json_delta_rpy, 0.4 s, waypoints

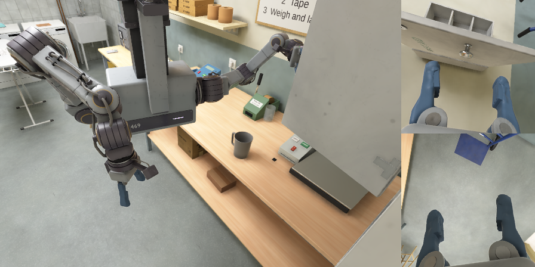R 365 -136 1332, 8 7 -99, 82 -57 2, 72. L 193 492 1534, 86 -51 0, 0 0 -100, 72. Base. Camera 789 -122 1820, -73 30 -61, 36 93 2

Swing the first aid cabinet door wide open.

{"done": true}
